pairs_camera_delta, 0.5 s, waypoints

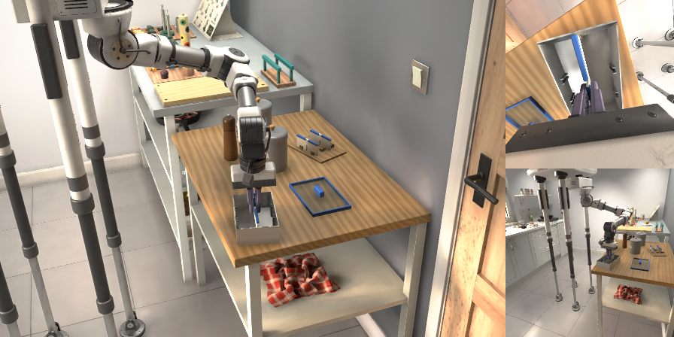R 5 102 1495, 4 88 48, -100 8 -6, 6. Base. Camera 864, -4 -88 -48

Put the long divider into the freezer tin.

position x=+1 y=+18 z=+10 grip=-6
